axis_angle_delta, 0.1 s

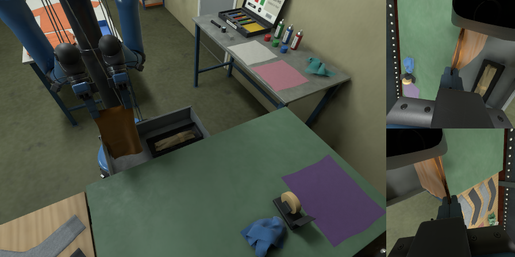R 492 -59 439, 56 4 -83, 83 -3 56, 5. L 492 64 439, 56 -4 -82, -83 -3 -56, 3. Base. Camera 1113 48 1007, -56 28 -78, 42 91 2

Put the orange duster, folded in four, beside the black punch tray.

right position: -1.9 0.0 -1.8; rotation: 0.14 0.99 0.05 0.7; gripper: 0.5
left position: -1.8 0.0 -1.9; rotation: 0.11 0.99 0.00 1.0; gripper: 0.5
base: 0.0 0.0 0.0
